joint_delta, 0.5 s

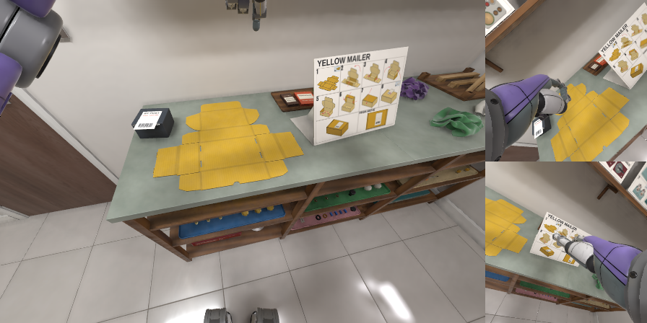R joints 53 108 4 104 106 -81 15, 396 -427 1247, 0 0 -100, 100 0 0, 40, tips 73 87 84, 26 139 102, 4 146 109, -16 136 106. L joints 129 15 -59 97 68 -115 71, 484 -11 1250, 0 0 -100, -100 0 0, 0, tips 32 -78 94, 29 -110 121, 6 -40 64, -10 -38 59. Torso joints 438. Base. Head 0 50. Camera 161 0 1317, 64 0 -77, 0 -100 0

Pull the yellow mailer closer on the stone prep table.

R500500500500500500500460t471498508i504479516m501397484r505413500 Lt500500500i500500500m500500500r500500500 B500500500
